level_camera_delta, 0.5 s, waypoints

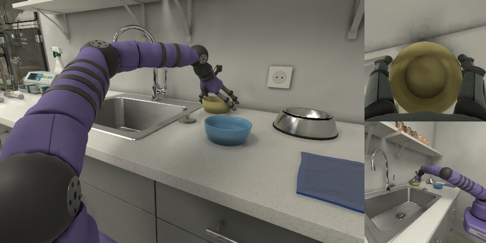R 164 196 864, 44 76 49, 74 0 -67, 126, tips 19 -76 145, 18 75 146, -18 80 143, -18 -81 143. Camera 1145, 0 32 95, 100 -1 0

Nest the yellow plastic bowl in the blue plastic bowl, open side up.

R500501500500500500477t500507502i500486502m500498501r500502501
